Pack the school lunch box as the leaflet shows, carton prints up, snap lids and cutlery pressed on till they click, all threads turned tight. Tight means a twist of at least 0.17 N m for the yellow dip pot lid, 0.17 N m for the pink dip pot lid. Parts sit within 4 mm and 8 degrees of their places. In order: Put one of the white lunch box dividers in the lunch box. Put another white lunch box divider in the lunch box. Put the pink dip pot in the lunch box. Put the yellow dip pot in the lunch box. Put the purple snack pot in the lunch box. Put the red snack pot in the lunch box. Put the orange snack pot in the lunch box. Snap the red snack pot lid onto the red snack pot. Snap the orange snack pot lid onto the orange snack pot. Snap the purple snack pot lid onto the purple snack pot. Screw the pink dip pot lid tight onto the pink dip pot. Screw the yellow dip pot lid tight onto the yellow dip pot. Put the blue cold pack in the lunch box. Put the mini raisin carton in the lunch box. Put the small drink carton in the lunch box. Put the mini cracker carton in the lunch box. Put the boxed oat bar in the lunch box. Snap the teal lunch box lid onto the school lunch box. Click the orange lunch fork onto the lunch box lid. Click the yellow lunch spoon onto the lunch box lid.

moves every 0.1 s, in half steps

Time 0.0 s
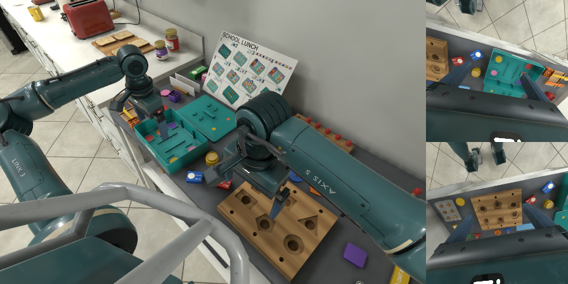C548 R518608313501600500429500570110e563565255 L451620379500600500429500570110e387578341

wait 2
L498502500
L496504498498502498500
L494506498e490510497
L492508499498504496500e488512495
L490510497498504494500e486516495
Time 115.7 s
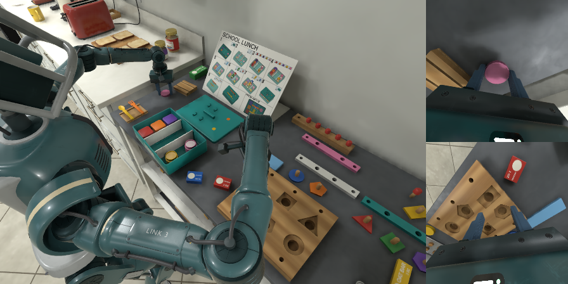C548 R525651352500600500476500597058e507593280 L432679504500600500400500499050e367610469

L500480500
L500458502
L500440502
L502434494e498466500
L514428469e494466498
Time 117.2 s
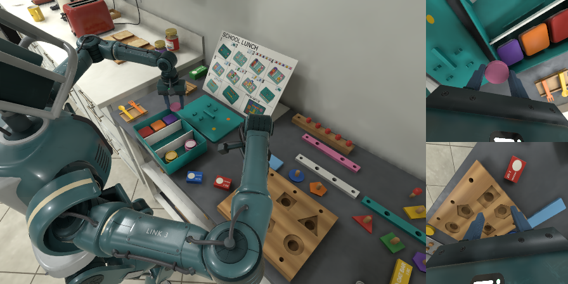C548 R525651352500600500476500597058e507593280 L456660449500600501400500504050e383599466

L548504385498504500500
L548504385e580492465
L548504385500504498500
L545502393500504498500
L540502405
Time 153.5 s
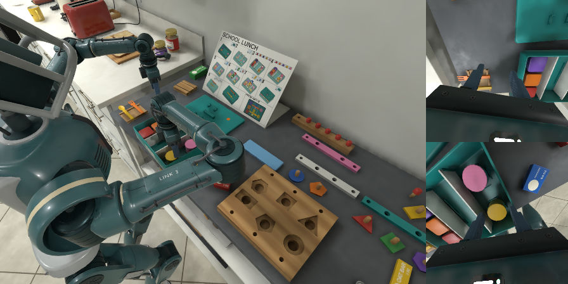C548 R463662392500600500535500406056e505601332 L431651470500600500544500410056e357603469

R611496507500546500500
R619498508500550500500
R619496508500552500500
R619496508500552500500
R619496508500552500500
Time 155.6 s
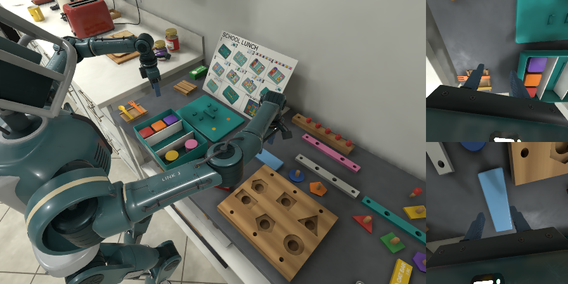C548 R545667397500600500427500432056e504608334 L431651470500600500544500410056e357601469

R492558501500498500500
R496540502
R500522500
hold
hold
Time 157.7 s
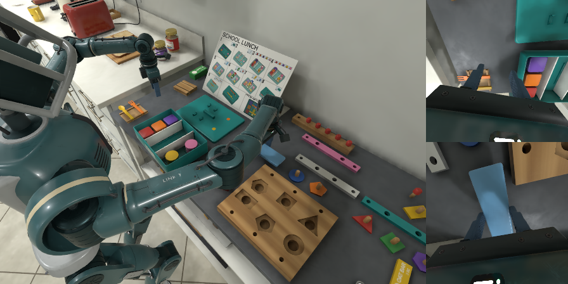C548 R544669397500600500427500431054e505609334 L431651470500600500544500410056e357601469

R466428506500494500500
R433432512500486500500
R401458519500464502500
R381484524500442502500
R371500525500434500500
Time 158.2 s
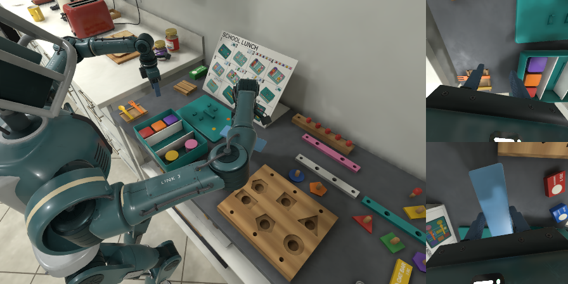C548 R521658402501600500453500412054e507601328 L431651470500600500544500410056e357602469

R371502525500436500500
R369504525500438502500
R371506525500438502500e486492533
R369506525500438502500e481492543
R371504525500440500500e477496548
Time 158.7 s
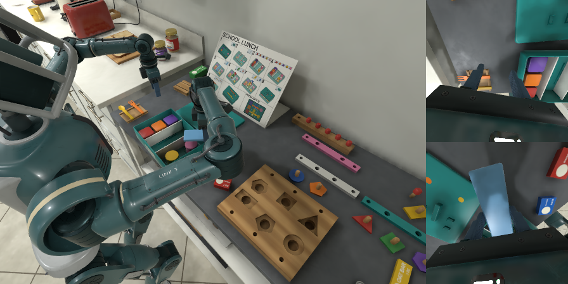C548 R486659408500600500509500400054e504600334 L431651470500600500544500410056e357602469

R371502525500440500500e472502556
R375504524500440500500
R379504522500442502500
R391502521500448502500
R419502515500462500500
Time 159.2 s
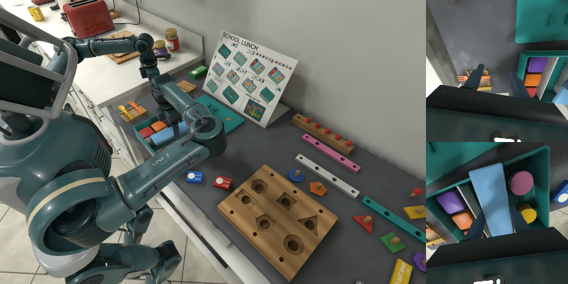C548 R455660414500600500557500418054e495601350 L431651470500600500544500410056e357602469

R449502509500476500500
R476500504500488502500
hold
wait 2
R500500500
hold
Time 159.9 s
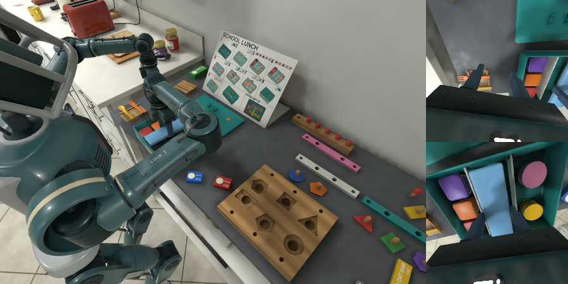C548 R450660415500600500563500423054e492601353 L431651470500600500544500410056e357602469

hold
R504520502
R506540502502500500500
R504548504506500504500
R502542504511500509500
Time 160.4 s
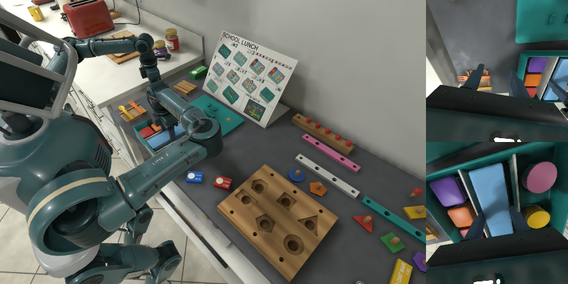C548 R451669416498600503563503423054e493605353 L431651470500600500544500410056e357602469

R500534504511500509500
R500522502
R498512502
R498508500
R502504498
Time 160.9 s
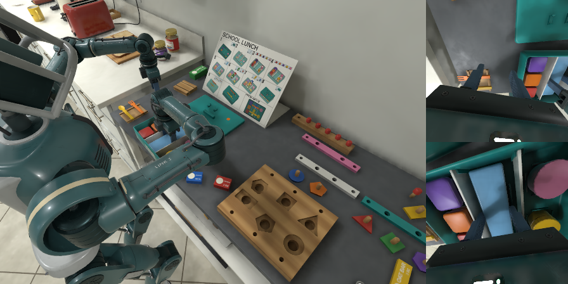C548 R451673416495600506563508423054e494609351 L431651470500600500544500410056e357602469

R504502494
R504502494496500496500
R504506496491500493500
R502508498491500493500
R502510500494500494500
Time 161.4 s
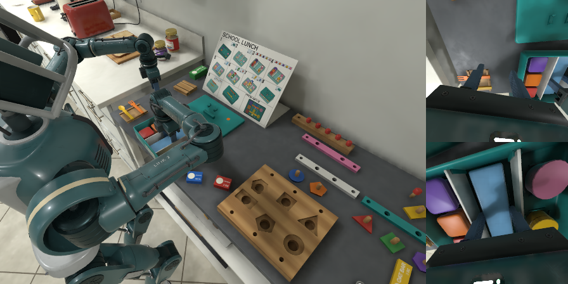C548 R452675415499600501564501423054e493609352 L431651470500600500544500410056e357602469

R500512500
R498514500
R498512500
R500510502
hold
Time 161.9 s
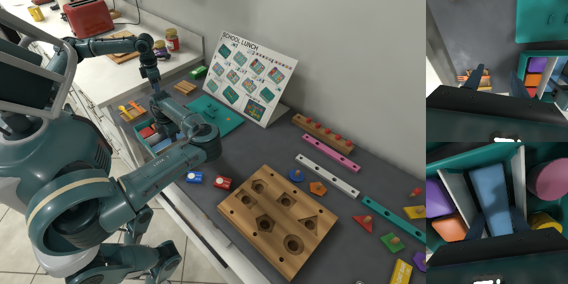C548 R452677415500600500563500423054e492610354 L431651470500600500544500410056e357602469

hold
hold
R500504502500500500510
R500502502500500500503
hold
R500500502
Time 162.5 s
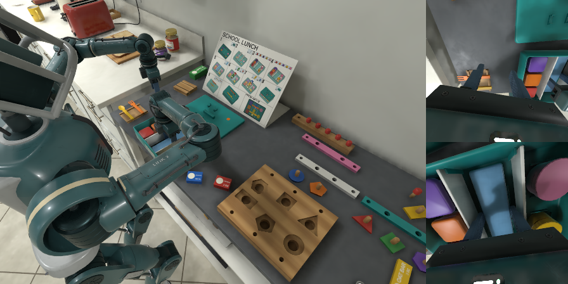C548 R452677415501600500563499423056e492610354 L431651470500600500544500410056e357602469

R500492502
R500486502
R500486500
hold
hold
hold
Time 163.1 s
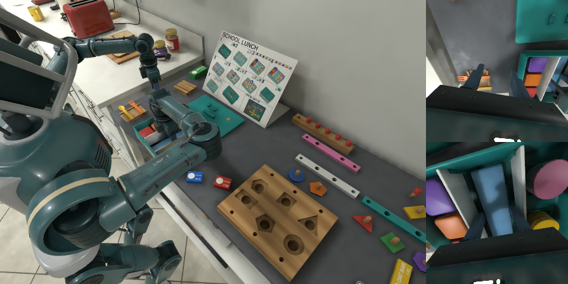C548 R452676415500600500563500423056e492609354 L431651470500600500544500410056e357602469

R500498500500500500493
hold
hold
hold
hold
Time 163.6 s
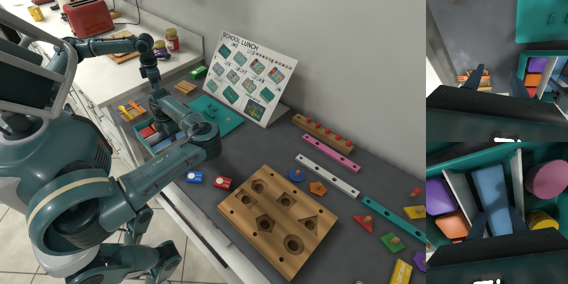C548 R452675416500600500563500423049e492609354 L431651470500600500544500410056e357602469

hold
R500480500
R500458500
R500440500
R506436494500502500500
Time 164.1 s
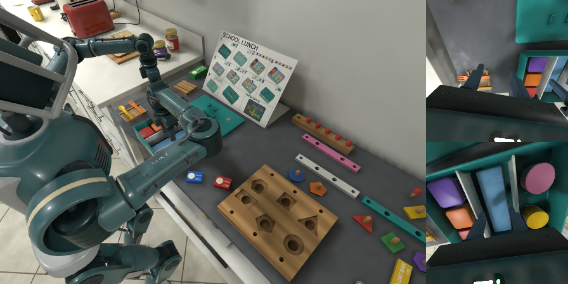C548 R452666415501600500563500423049e492605353 L431651470500600500544500410056e357602469

R532456470500518500500
R562482442498536502500
R579494427500546502500
R583496422500548500500
R583494422498548500500
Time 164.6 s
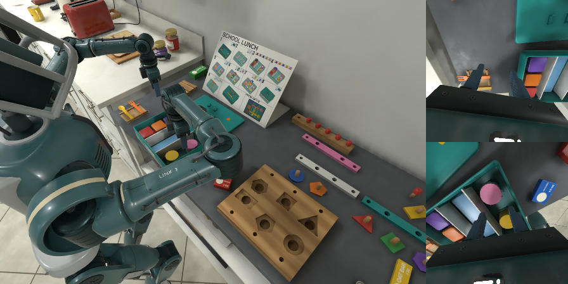C548 R469661399500600501532501405049e504601335 L431651470500600500544500410056e357602469

R585494420498550500500
R585496420498550500500e527490400
R583496420498548500500
R585494420498550500500
R583498422498550500500
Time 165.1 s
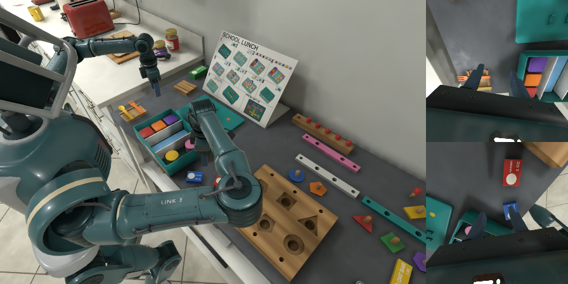C548 R492659377500600500486500401049e511600307 L431651470500600500544500410056e357602469

R579508427500544500500
R570520435500534498500
R547534455498520498500
R524540476
R509526491
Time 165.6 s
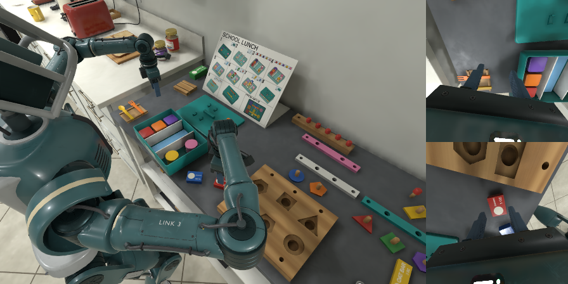C548 R505667365500600500465500406049e510604291 L431651470500600500544500410056e357602469

hold
hold
R500500502
hold
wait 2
R496520500500500500509
